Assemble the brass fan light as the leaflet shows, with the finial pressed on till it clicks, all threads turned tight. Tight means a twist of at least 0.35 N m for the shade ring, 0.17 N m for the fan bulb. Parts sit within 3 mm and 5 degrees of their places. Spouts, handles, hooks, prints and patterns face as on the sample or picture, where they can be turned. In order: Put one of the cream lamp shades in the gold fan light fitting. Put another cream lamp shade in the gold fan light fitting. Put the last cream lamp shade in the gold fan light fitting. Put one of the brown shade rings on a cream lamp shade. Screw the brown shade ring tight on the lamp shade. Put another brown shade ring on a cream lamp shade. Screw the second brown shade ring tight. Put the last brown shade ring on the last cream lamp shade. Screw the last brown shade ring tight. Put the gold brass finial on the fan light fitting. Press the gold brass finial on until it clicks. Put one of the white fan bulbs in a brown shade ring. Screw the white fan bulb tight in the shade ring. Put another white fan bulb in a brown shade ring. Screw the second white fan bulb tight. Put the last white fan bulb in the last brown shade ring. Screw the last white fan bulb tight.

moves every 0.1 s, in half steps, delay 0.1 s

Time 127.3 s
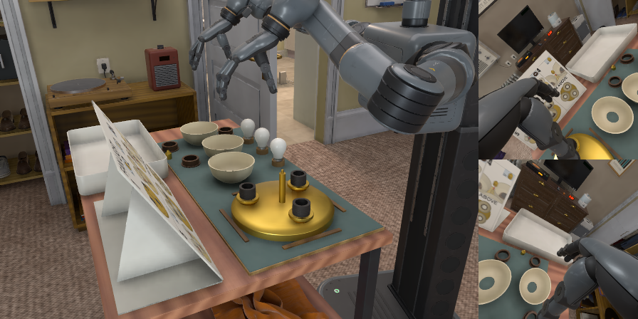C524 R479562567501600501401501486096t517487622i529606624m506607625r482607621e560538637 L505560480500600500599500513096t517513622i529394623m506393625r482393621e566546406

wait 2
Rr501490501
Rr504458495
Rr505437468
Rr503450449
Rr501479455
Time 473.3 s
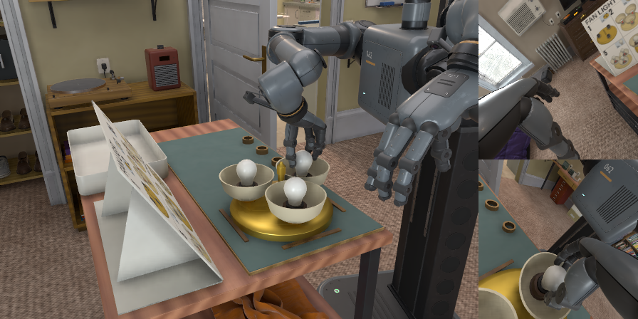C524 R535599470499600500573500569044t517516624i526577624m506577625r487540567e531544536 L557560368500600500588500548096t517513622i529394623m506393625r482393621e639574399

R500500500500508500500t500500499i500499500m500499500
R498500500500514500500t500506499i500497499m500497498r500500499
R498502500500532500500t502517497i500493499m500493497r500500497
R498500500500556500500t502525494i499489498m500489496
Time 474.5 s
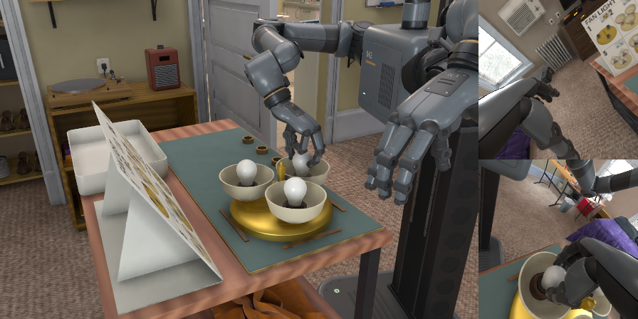C524 R535599470499600501565501424038t517520623i526575624m506574624r487541558e521537573 L557559369500600500588500548096t517513622i529394623m506393625r482393621e639574399

R498502498498584500500
R498502498498572498500t502525493m500487496r500501499e524420515
R498502498498566498500
R498502500500566500500e514462503
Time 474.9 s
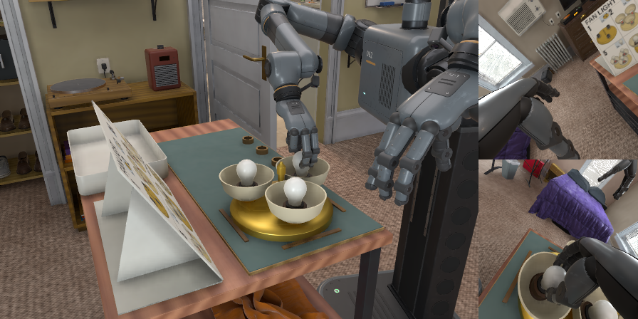C524 R535599470500600501514501401038t517519623i526575624m506574624r487542557e526520578 L557559369500600500588500548096t517513622i529394623m506393625r482393621e639574399

R498502498500566500500
R498502498498568500500
R498502498498576500500
R498502498498592500500e493518464
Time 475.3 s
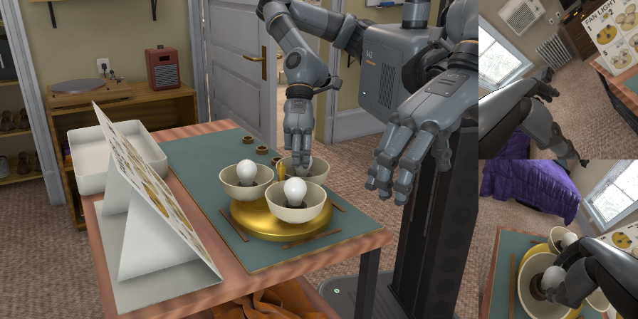C524 R535599470500600501464501407038t517519623i526574624m506574624r487542557e525523577 L557559369500600500588500548096t517513622i529394623m506393625r482393621e639574399

R498504498500606500500
R498504498500612500500
R496504497500606500500e508500408
R496506499500588502500
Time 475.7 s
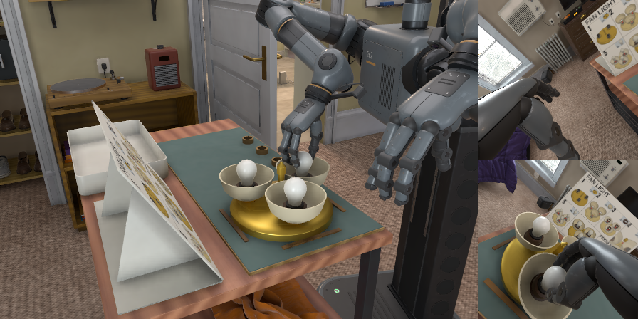C524 R535599470501600499409500458038t516519623i526574624m506574624r487542557e526523562 L557559368500600500588500548096t517513622i529394623m506393625r482393621e639574399

R498506500502570502500
R498504500502556500500
R498506500502546498500
R498504502502536500500e511502465
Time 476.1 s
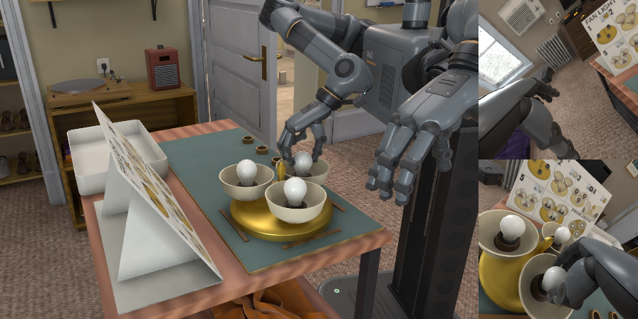C524 R535599470500600499400500499038t513519623i526573624m506574624r487542557e527525551 L557560368500600500588500548096t517513622i529394623m506393625r482393621e639574399

R498504502502528500500t508527494i499489498r500501499
hold
Rt513527494
hold
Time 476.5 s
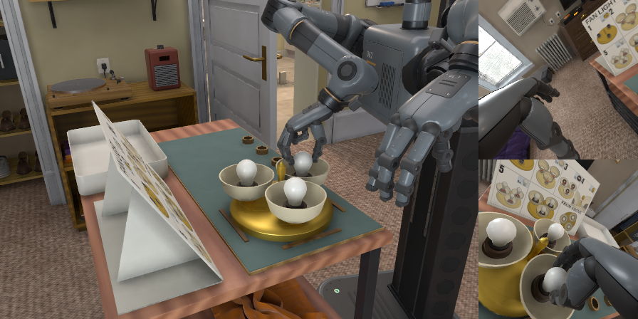C524 R535599470499600499401500510038t510519623i526572624m506574624r486543556e529524549 L557560368500600500588500548096t517513622i529394623m506393625r482393621e639574399

hold
Rt508517497i499494499m500492498
R500502502502502498500t501503500i500499500m500499500
R500500502502500498500t500499500i500501500m500501500
R500498502502498500500t500499500i500501500m500502500
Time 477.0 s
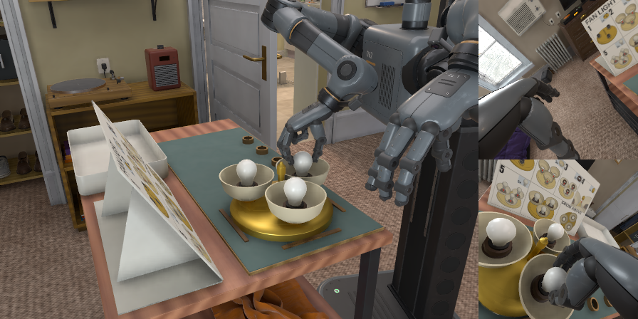C524 R535599470500600500400500509041t510517623i526573624m506575625r486543556e529524549 L557560368500600500588500548096t517513622i529394623m506393625r482393621e639574399

R500482502t500499500i500502500m500502500
R500464502t500498500i500503500m500503500
R502442500t502494500i501507500m500507500r500499503
R502428500t504495500m500505500r500498506
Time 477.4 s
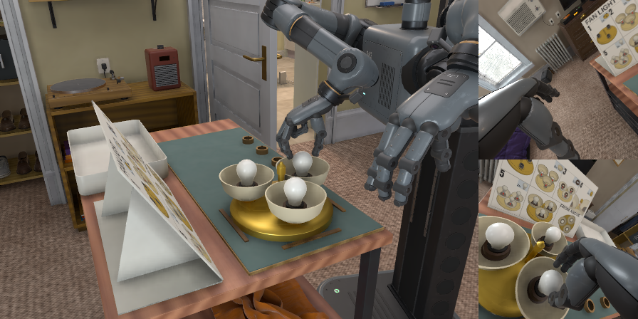C524 R535592470499600500400499509048t510514623i526577625m506579625r486543557e529521551 L557560368500600500588500548096t517513622i529394623m506393625r482393621e639574399

R500424500t505497500i500505500r500497506
R500428502r500499506e511466514
R500442502t503500500r500499505
R500456500
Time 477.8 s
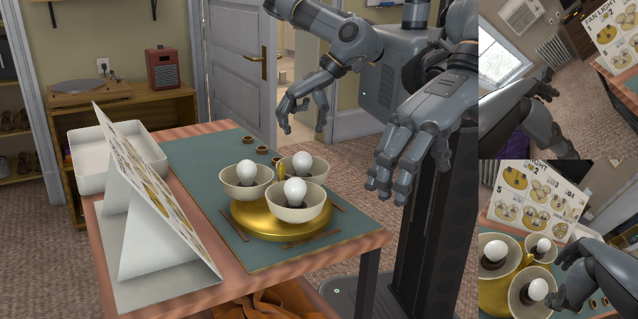C524 R535577470499600500400499509054t516511623i527582625m506582625r487540565e531515553 L557560368500600500588500548096t517513622i529394623m506393625r482393621e639574399

R500476500r500500502
R500492500
hold
hold
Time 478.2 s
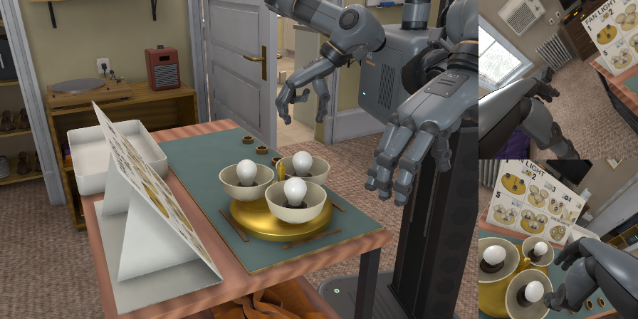C524 R535574470499600500400499509054t517511623i527582625m506582625r487540567e531514554 L557560368500600500588500548096t517513622i529394623m506393625r482393621e639574399

hold
hold
hold
hold
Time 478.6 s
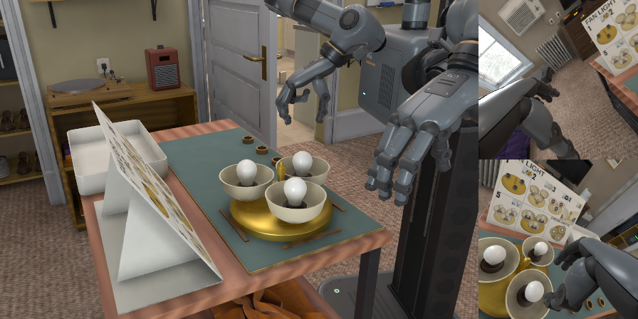C524 R535574470499600500400499509054t517511623i527582625m506582625r487540567e531514554 L557560368500600500588500548096t517513622i529394623m506393625r482393621e639574399

hold
hold
hold
hold
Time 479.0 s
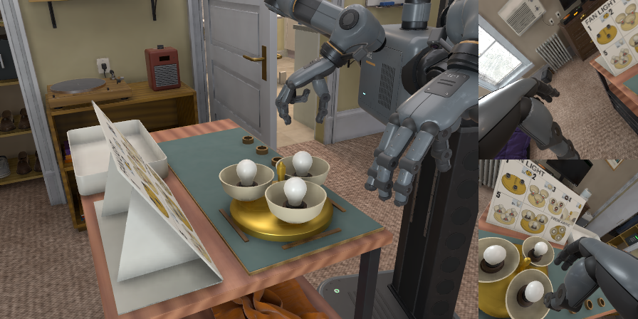C524 R535574470499600500400499509054t517511623i527582625m506582625r487540567e531514554 L557560368500600500588500548096t517513622i529394623m506393625r482393621e639574399

done
